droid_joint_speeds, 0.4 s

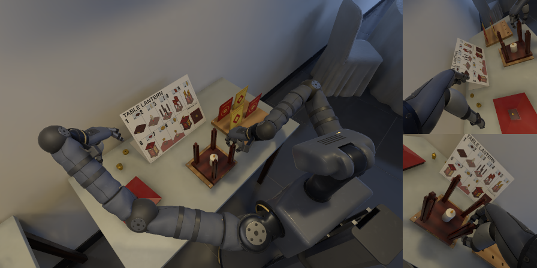R joints 106 22 -86 127 70 -87 90, 402 24 977, 1 2 -100, 95 30 2, 17, tips 15 24 124, 15 70 126, 6 43 72, -10 42 63, -22 40 57. L joints 106 54 -52 42 94 -113 -54, 540 490 1146, 0 0 -100, -58 82 0, 96, tips 15 12 123, 21 -106 124, 4 -106 125, -13 -107 122, -28 -104 102. Torso joints 583. Base. Camera 8 435 1795, 52 -32 -79, -53 -85 0

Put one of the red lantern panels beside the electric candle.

[0.22, 0.01, 0.20, -0.15, 0.33, -0.07, -0.16, 0.82, 0.000, 0.000, 0.000, 0.000, 0.000, 0.000, 0.001, -0.001, 0.004, 0.000, -0.003, 0.002, 0.000, 0.000, 0.004, 0.00, 0.00, 0.00, -0.01, 0.00, 0.00, 0.00, 0.00, 0.000, 0.000, 0.000, 0.000, 0.000, 0.000, 0.000, 0.000, 0.000, 0.000, 0.000, 0.000, 0.000, 0.000, 0.000, 0.000, 0.000, 0.000, 0.000]
